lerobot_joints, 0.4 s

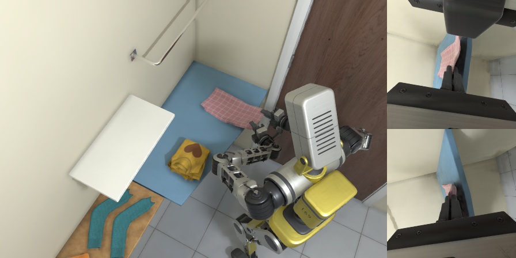R joints -6 46 -30 121 -20 -38 -29, 460 -221 54, 92 13 -37, -36 -8 -93, 2. L joints 58 -3 -111 90 -16 -87 22, 438 -126 53, 93 -21 -30, -32 -4 -95, 2. Torso joints 417. Base. Camera -137 633 1554, 42 -29 -86, -57 -82 0
{"right_j1.pos": -5.7, "right_j2.pos": 46.4, "right_j3.pos": -29.8, "right_j4.pos": 120.8, "right_j5.pos": -20.5, "right_j6.pos": -38.3, "right_j7.pos": -28.8, "right_grip.pos": 2, "left_j1.pos": 57.9, "left_j2.pos": -3.2, "left_j3.pos": -111.2, "left_j4.pos": 90.2, "left_j5.pos": -16.2, "left_j6.pos": -86.8, "left_j7.pos": 22.0, "left_grip.pos": 2, "t1.pos": 416.5, "forward.pos": 0.0, "left.pos": 0.0, "turn_left.pos": 0.0}

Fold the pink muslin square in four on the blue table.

{"right_j1.pos": 6.7, "right_j2.pos": 53.5, "right_j3.pos": -34.3, "right_j4.pos": 129.0, "right_j5.pos": 1.8, "right_j6.pos": -55.7, "right_j7.pos": -38.2, "right_grip.pos": 3, "left_j1.pos": 62.0, "left_j2.pos": -0.4, "left_j3.pos": -102.8, "left_j4.pos": 98.9, "left_j5.pos": -3.9, "left_j6.pos": -87.1, "left_j7.pos": 17.6, "left_grip.pos": 0, "t1.pos": 417.3, "forward.pos": 0.0, "left.pos": 0.0, "turn_left.pos": 0.0}
